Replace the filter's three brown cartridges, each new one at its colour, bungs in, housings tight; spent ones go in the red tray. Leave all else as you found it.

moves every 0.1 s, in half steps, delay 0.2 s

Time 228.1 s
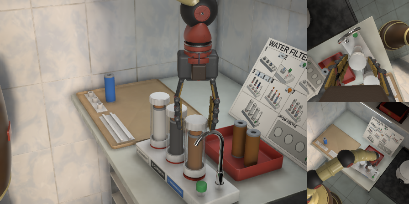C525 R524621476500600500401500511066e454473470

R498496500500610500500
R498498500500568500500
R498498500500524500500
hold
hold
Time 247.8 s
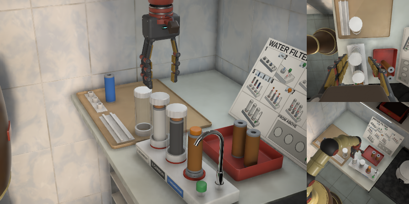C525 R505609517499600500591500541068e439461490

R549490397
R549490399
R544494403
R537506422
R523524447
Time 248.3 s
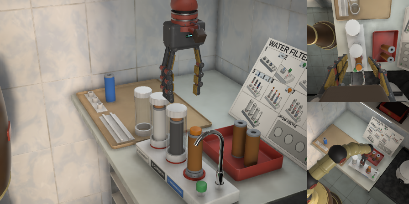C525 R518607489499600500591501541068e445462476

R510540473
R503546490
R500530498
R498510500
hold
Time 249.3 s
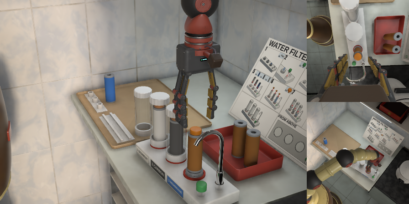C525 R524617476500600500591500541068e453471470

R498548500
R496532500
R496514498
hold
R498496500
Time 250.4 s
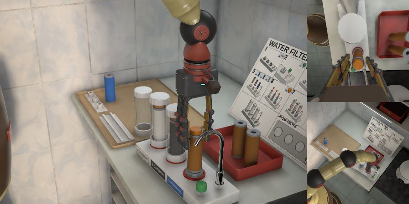C525 R524632477500600500591500541053e458480470

hold
R498496500
R498496500500500500460
R498496500500500500460
R498496500500500500463
hold
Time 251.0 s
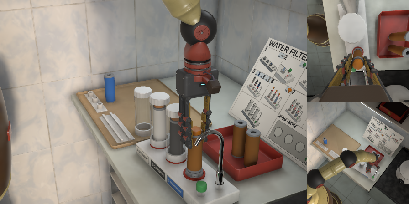C525 R524632476500600500591500541037e458480470

hold
hold
hold
R498488500
R498472500
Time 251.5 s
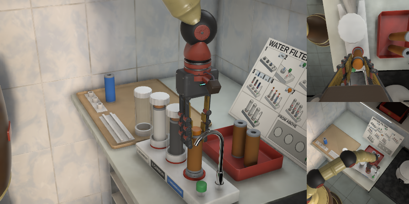C525 R524632476500600500591500541036e458480470

R498448500
R496424500
R500416504
R505426512
R512448533
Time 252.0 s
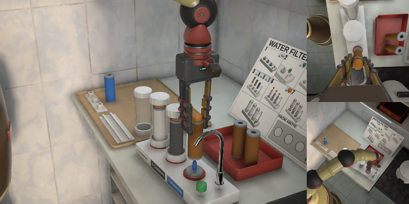C525 R524620477501600500591499541036e454473470

R526470560
R531488582
R534496596
R534500600
R534510598
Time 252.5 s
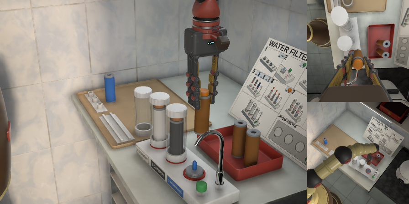C525 R531611491499600499591501541036e453470476

R538522593
R547536585
R555544574
R562548564
R555546548
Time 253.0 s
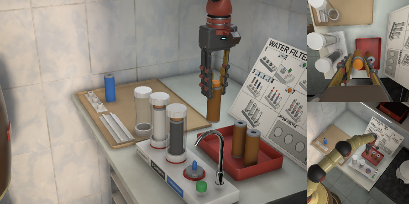C525 R542617517499600499591501541036e460483490

R538542527
R519528509
R506510498
hold
hold
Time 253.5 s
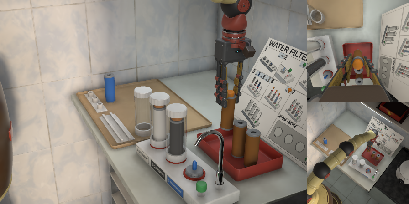C525 R553629527499600499591501541036e467504497

hold
hold
hold
R498496496
hold
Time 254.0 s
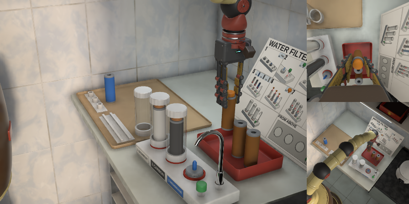C525 R554629526500600500591500541036e467504497

hold
R498496496
hold
R498498498
R498508498
R498524498
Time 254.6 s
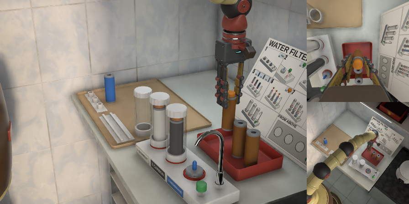C525 R554629526500600500591500541036e468505496

R496544496
R496552496
R498544498
R498530498
R496520498
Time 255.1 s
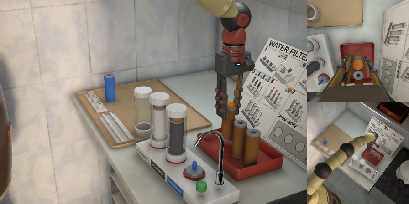C525 R554639526499600499591501541036e469512497

R496512496
R496506498
hold
hold
R498496498
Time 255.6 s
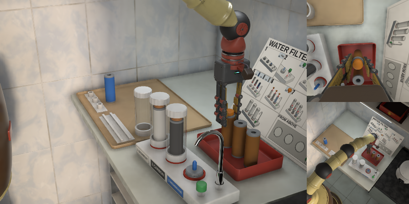C525 R554644526500600499591500541036e470516497

hold
hold
R496496496
R496496496500500500515
R496496496500500500512
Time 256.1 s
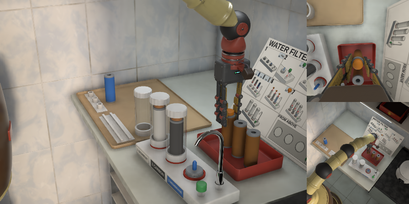C525 R554644526500600500591500541036e470516497

hold
hold
R498496498
hold
hold
hold
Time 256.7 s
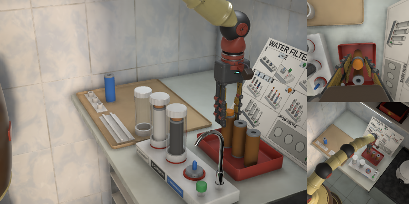C525 R554644526500600500591500541045e470516497

hold
R496486498
R496472498
R498460498
R498458496
R498468496
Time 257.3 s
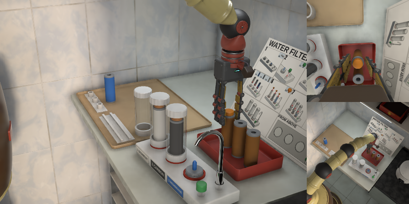C525 R554642526500600499591500541048e469514497

hold
hold
hold
hold
R496494498
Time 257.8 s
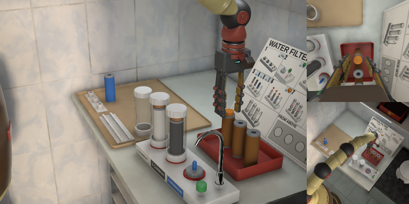C525 R554636526500600499591500541048e469510497

hold
R494492498
hold
R496494498
hold
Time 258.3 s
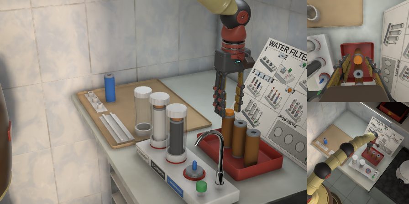C525 R554636526500600499591500541048e469509497

hold
R498496498502500500460
R498496498502500500460
R498496496500500500460
hold
R496496498
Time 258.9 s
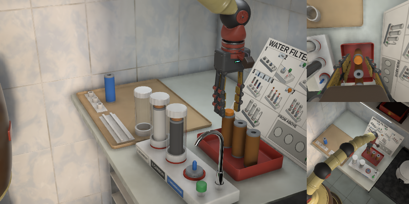C525 R553636526500600500591500541048e468509497

R496496498500500500460
R498496498500500500464
R498496498
hold
hold
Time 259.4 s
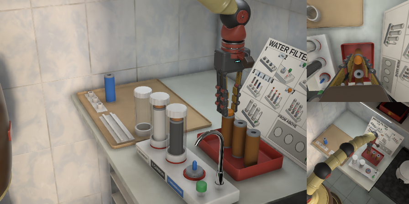C525 R553636526500600500591501541028e469509497

R496494498
R496482498
R496468498
R490454503
R479448513
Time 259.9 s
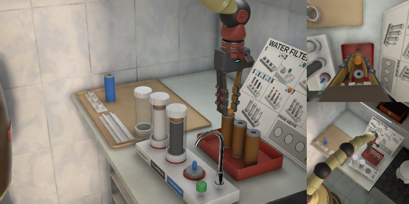C525 R553635526500600500591500541027e468508497

R458458533
R437474552
R420486565
R415488569
R413490571
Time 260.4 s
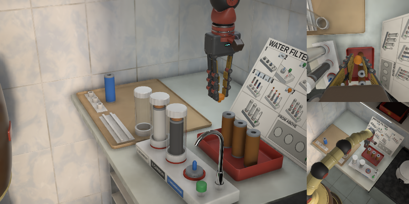C525 R545625533500600500591500541027e463496500

R413490569
R415490569
R413490571
R413490571
R413490571
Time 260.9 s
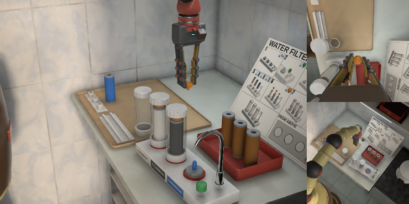C525 R523623553500600499591500541027e451486511

R413490571
R413490571
R413490571
R413490571
R413490571
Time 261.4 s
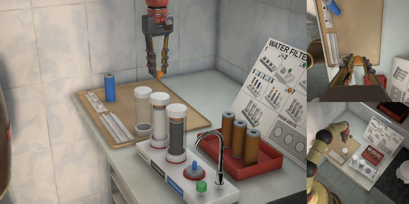C525 R500621573500600499591500541027e439481523

R413490571
R413490571
R413490571
R415490571
R418490567
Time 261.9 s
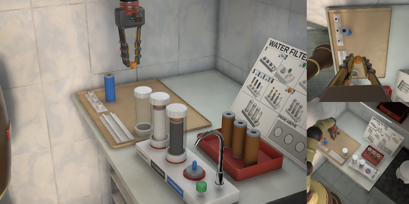C525 R477620593500600499591500541027e426479533

R430492554
R449494539
R473494520
hold
hold
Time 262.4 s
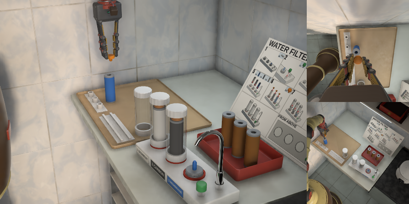C525 R457619610500600499591500541027e416480542

hold
hold
hold
hold
R500498498
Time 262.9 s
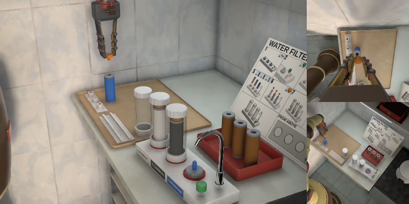C525 R457619611500600500591500541027e415480542

hold
hold
hold
hold
R496510494
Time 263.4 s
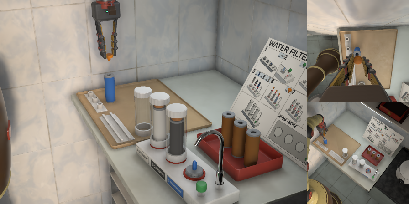C525 R457619611500600500591500541027e415480542

R494528494
R495542492
R495544492
R496538494
R496530496
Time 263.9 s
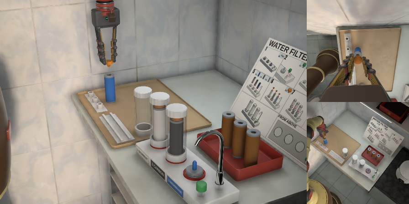C525 R456626610500600499591501541027e416483544

R498520498
R498514498
R498512496
R498510496
R498506498
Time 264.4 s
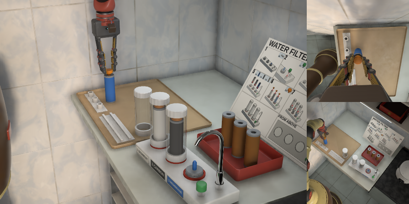C525 R456634610500600499591500541027e417489546

hold
hold
hold
R498496496500500500526
hold
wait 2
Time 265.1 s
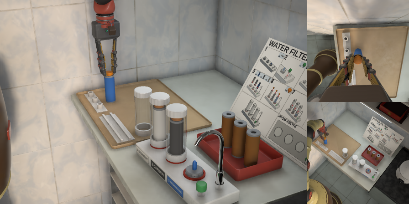C525 R456635610500600499591500541027e417490546

hold
hold
hold
hold
R498504498
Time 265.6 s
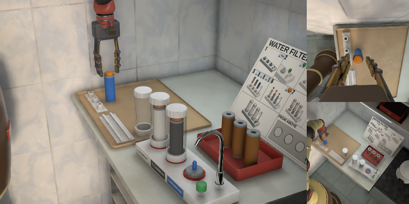C525 R456635610500600499591500541053e417490546

R500520496
R500532496
R500534496
R500524496
R498510494
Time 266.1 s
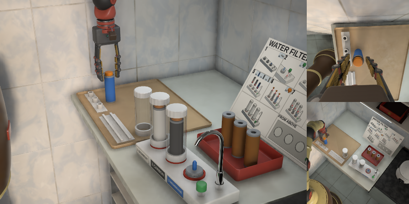C525 R456641610500600499591501541053e418494547

hold
hold
hold
R498496498502500500460
R498496498502500500460
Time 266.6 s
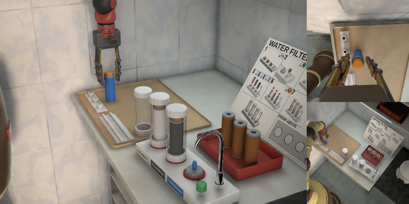C525 R456644609500600499591500541053e419496548

R498496498500500500460
hold
R498496498500500500460
R498496498500500500460
hold
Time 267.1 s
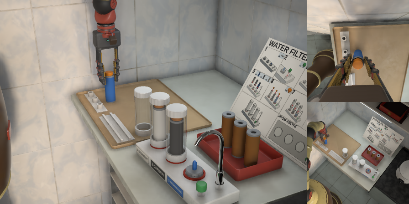C525 R456644610500600500591500541037e419496548

hold
hold
hold
R498484496
R498462496
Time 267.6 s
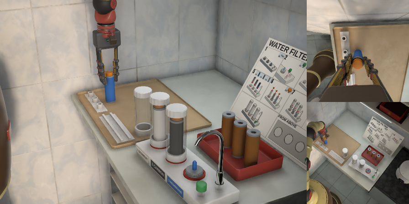C525 R456644610500600500591501541036e419497548

R502436494
R505418486
R514416467500500500500
R528426444
R537438424
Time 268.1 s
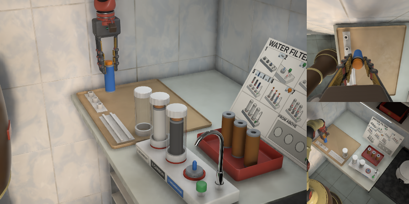C525 R457630608500600500591500541036e418487544

R541442416
R544442415
R544442413
R542442411
R542442411
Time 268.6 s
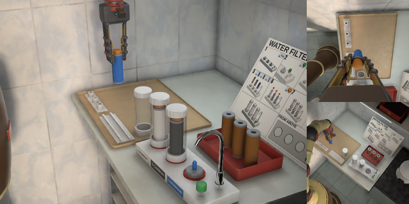C525 R467614587500600501591500541036e420471530

R544442411
R546444411
R548448409
R548456407
R548462405
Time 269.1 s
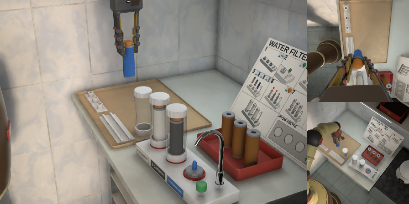C525 R479600564500600501591500541036e423458514

R548466403
R548468401
R550470401
R550476401
R550484401
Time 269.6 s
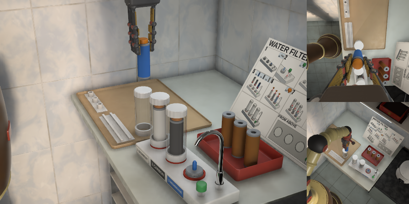C525 R492591538499600501591500541036e425451498

R551492399
R551496399
R551496399498500498500
R551496399
R549496397
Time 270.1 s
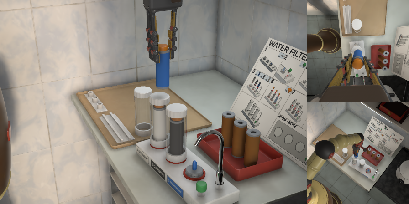C525 R506589512499600501591500541036e431450486

R549498397
R546504409
R539516426
R528542444
R521572457
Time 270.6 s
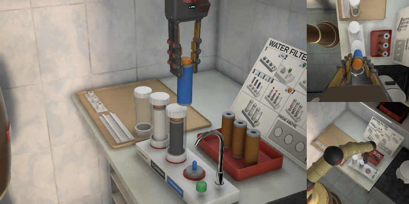C525 R519590486499600501591500541036e438453474

R514594469
R510602477
R505590486
R500572494
R498542500
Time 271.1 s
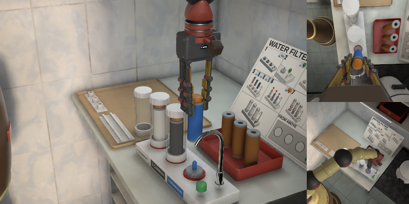C525 R524612477499600500591501541036e449465470

R496516500
hold
hold
hold
hold
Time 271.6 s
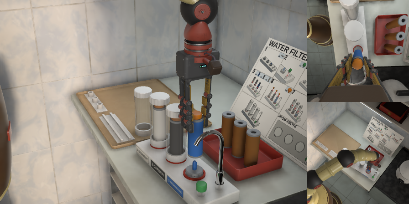C525 R524620476500600500591500541036e453472470

R500498502
hold
hold
hold
R496508500
R496520500
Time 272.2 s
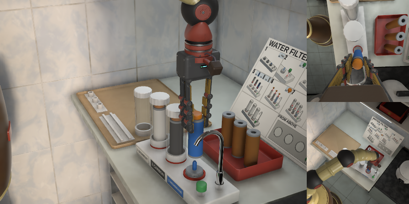C525 R524621476500600500591500541036e454472470

R496526500
R498524500
R498524500
R498524500
R498520500
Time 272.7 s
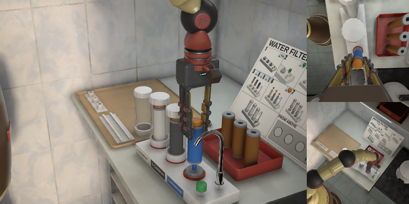C525 R524626476500600500591500541036e456476470

R496516500
R498506500
hold
hold
R498498500500500500520
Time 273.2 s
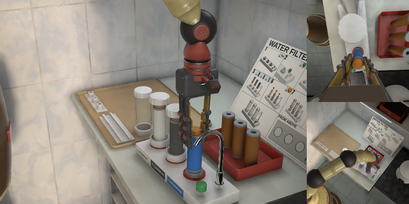C525 R524632477500600500591500541036e458480470

hold
hold
hold
hold
hold
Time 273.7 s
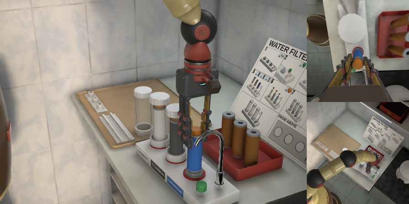C525 R524632477500600500591501541039e458480470

hold
hold
R498484498
R498462498
R498434500
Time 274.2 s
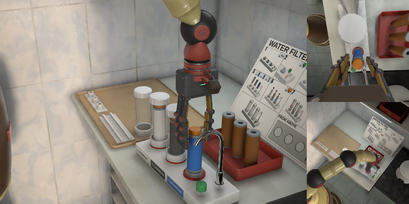C525 R524632477500600500591500541056e458480470

R494412502
R491414511
R484436527
R473464550
R463482576
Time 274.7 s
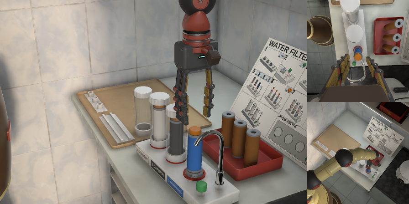C525 R523614478500600500591500541056e451468470

R452494593
R448496599
R446496599
R448496599
R450498599
